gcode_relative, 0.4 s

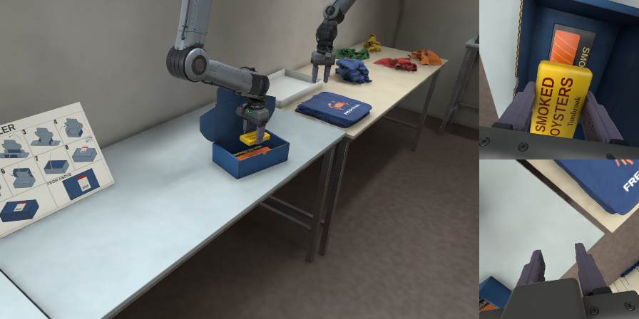R 161 -442 223, 0 -1 -100, -47 -88 1, 44. L 50 33 115, 0 1 -100, 100 1 0, 60. Base. Camera -965 953 818, 66 -56 -51, -62 -78 5

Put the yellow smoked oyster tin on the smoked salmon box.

T2 G91 G1 X4.2 Y-8.0 Z-3.6 A-0.1 B0.2 C-1.5 S55.8
